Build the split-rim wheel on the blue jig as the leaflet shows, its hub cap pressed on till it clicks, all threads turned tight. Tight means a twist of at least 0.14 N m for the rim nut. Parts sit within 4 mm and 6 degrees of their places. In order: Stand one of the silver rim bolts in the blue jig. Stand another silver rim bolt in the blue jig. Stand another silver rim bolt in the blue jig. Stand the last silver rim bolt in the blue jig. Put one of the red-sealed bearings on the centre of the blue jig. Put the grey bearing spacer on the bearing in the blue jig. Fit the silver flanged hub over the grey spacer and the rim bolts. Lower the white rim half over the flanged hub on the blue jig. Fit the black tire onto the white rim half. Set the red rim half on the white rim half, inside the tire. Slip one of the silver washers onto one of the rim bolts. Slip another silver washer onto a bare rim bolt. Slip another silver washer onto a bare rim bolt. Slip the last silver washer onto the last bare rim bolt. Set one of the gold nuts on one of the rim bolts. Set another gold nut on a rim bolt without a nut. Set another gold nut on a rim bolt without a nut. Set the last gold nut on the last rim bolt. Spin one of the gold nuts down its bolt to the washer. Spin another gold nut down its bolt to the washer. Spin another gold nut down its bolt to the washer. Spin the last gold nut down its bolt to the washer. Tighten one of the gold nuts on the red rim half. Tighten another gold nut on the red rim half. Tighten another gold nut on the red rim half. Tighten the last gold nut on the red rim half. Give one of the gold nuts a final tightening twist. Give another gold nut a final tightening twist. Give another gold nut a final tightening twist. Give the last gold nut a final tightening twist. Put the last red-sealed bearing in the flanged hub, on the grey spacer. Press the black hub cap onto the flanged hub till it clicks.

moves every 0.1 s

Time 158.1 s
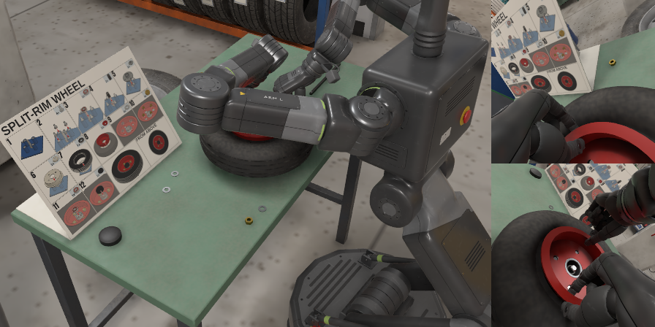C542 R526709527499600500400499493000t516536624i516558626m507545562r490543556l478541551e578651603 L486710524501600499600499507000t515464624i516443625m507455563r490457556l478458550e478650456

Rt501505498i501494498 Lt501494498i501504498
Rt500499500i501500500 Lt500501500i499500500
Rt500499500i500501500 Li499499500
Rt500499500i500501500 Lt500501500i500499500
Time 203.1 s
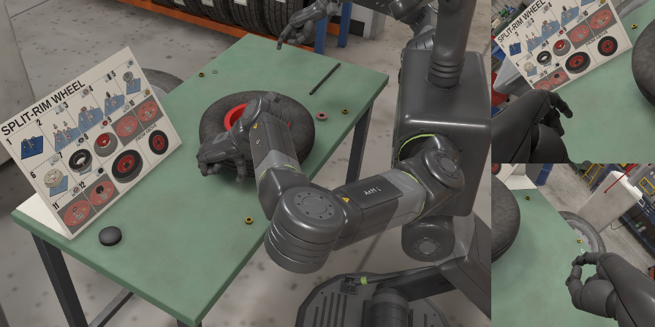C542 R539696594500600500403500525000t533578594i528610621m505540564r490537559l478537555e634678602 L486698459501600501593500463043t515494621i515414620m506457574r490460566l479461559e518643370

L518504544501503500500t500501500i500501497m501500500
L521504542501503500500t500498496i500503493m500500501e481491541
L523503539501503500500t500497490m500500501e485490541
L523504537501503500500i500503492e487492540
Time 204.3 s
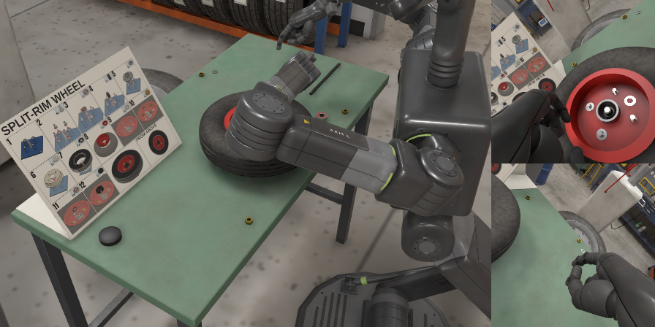C542 R539696594500600500403500525000t533578594i528610621m505540564r490537559l478537555e633678602 L508704511502600503588500453022t516479606i517428607m506456574r490460566l479461559e504638424

L508503543501503500500e505503541
L508504543501503500500i501505500e507506542
L507508538501503500500t500496500e505515537
L506514532e501527529
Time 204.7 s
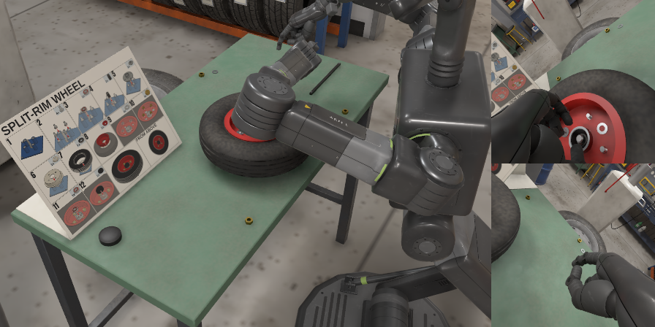C542 R539696594500600500403500525000t533578594i528610621m505540564r490537559l478537555e633678602 L511706527502600503586499450017t517477606i518433607m506457574r490460566l479461559e506642440

L504522520501501500500t501497500e497537520
L502528509t501498500i500501500e495543511
L501520502501500500500t500496498i500505498m500500498r500500499l500500499e496531504
Lt500499500i499500500m500500501r500500501l500500501
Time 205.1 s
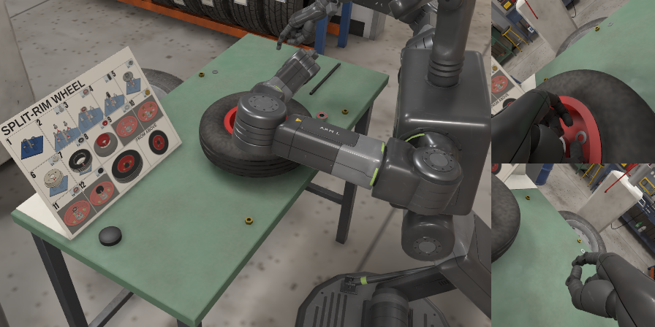C542 R539696593500600500403500525000t533578594i528610621m505540564r490537559l478537555e633677602 L512716535503600503586499448011t518472606i518436607m506457573r490460565l479461559e505657446

Lt500498500i500502500m500500501r500500501l501500500
L500499499t500501501i500498501l500500501
hold
hold
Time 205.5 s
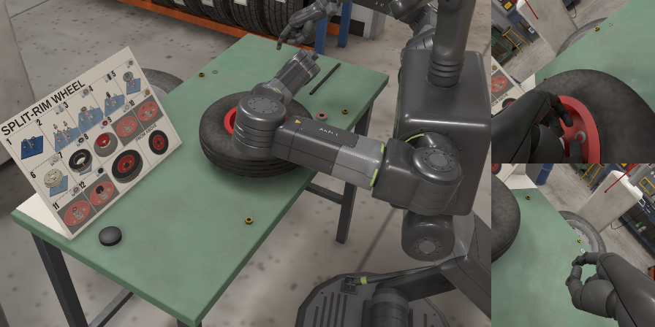C542 R539696594500600500403500525000t533578594i528610621m505540564r490537559l478537555e633677602 L512716535503600504586500448010t517471606i518435607m506457574r490460566l478461560e505657446

hold
R500499497 L499500497
hold
R500498498
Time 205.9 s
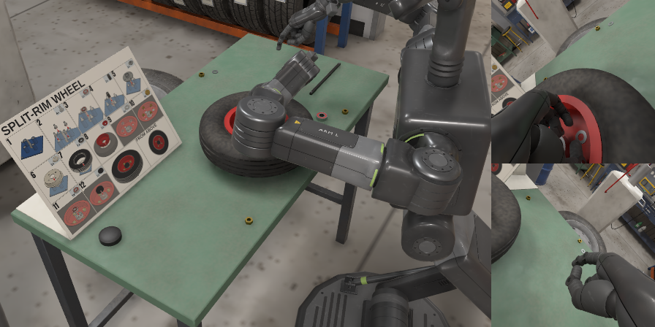C542 R539696593500600500403500525000t533578594i528610621m505540564r490537559l478537555e633677602 L512716535503600504586500448011t517472606i518435607m506457574r490460566l478461560e504657445

hold
hold
hold
L499503498
L499508498501500500500e499512500
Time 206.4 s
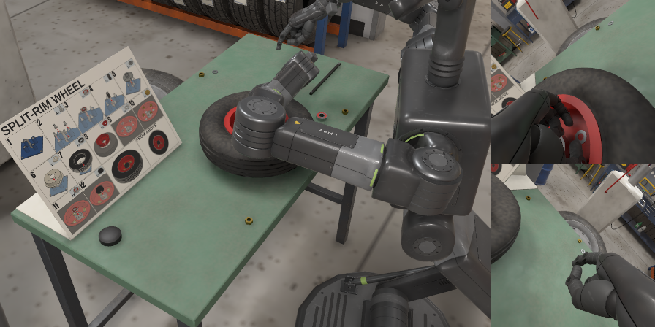C542 R539696593500600500403500525000t533578594i528610621m505540564r490537559l478537555e633677602 L512717535503600504586500448011t517472606i518435607m506457574r490460566l478461560e504657445

L499511498e498518499
L500510499e499518501
L500506499
hold
